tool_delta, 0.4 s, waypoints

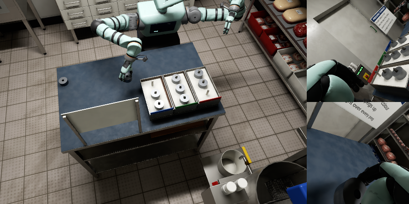R -153 1083 798, 0 100 1, -66 1 -75, 48, tips 12 9 105, 17 69 105, 3 69 105. L 439 959 1051, -13 90 -42, 29 44 85, 24, tips 12 -21 105, 18 -57 105, 4 -57 105. Base. Camera 2075, 0 87 50, 100 0 0

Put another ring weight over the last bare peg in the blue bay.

R624409494500501479485t502531492i499480496m501490498 L499501500500500500500t500499500i500500500m500500500 B500500500
